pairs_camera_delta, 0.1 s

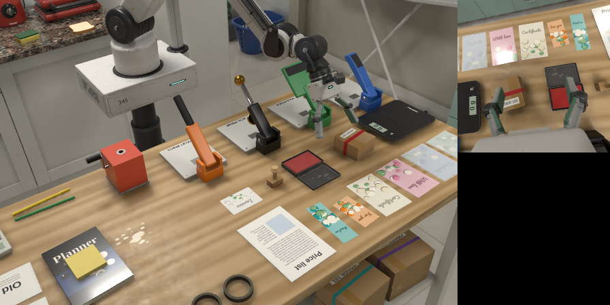R 320 -66 1359, 33 93 13, -83 36 -43, 118. Base. Camera 882, -5 -80 -59

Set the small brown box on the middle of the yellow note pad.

position x=+53 y=-9 z=+30 rotation rx=+0.2 ry=-5.2 rz=-4.0 | base forward=+0 left=+0 turn_left=+0.0
